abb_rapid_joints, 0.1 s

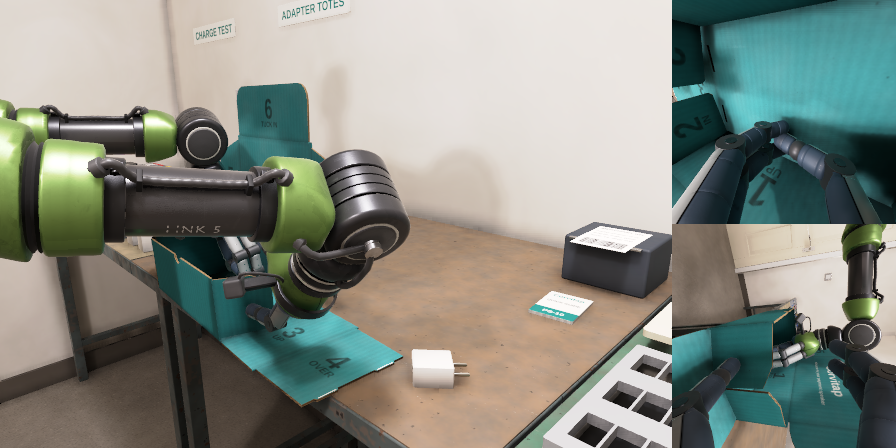R joints 24 -11 92 38 -93 -107, 386 -139 97, 15 97 -18, 3 17 98, 97, tips 0 -57 145, 12 56 147, -12 56 147. L joints -26 5 82 -13 -81 -72, 480 -12 18, 6 -51 -86, 23 84 -48, 0, tips 0 -2 140, 12 -3 145, -12 0 145. Torso joints 747. Base. Camera 49 -602 299, 71 66 -26, 67 -74 -3
T_ROB_R: MoveAbsJ [24.1,-10.8,92.4,38.2,-93.2,-106.7], vmax, fine, tool0;
T_ROB_R: g_MoveTo 96.6;
T_ROB_R: Set_thumb [0.0,-57.4,145.4];
T_ROB_R: Set_index [11.5,56.3,146.5];
T_ROB_R: Set_middle [-11.5,56.3,146.7];
T_ROB_L: MoveAbsJ [-25.5,5.1,82.1,-12.9,-80.9,-71.9], vmax, fine, tool0;
T_ROB_L: g_MoveTo 0.0;
T_ROB_L: Set_thumb [0.0,-1.5,140.1];
T_ROB_L: Set_index [11.5,-3.2,145.3];
T_ROB_L: Set_middle [-11.5,0.3,144.6];
Set_torso [746.8];
Set_base [0.0,0.0,0.0];

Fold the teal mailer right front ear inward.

T_ROB_R: MoveAbsJ [14.2,-9.0,89.5,39.2,-88.8,-103.3], vmax, fine, tool0;
T_ROB_R: g_MoveTo 65.0;
T_ROB_R: Set_thumb [0.0,-32.5,145.0];
T_ROB_R: Set_index [11.5,38.2,147.1];
T_ROB_R: Set_middle [-11.5,37.2,147.2];
T_ROB_L: MoveAbsJ [-25.6,5.1,81.2,-13.4,-80.2,-71.6], vmax, fine, tool0;
T_ROB_L: Set_thumb [0.0,-11.5,134.1];
T_ROB_L: Set_index [11.5,13.2,137.3];
T_ROB_L: Set_middle [-11.5,12.8,137.6];
Set_base [0.0,0.2,0.0];
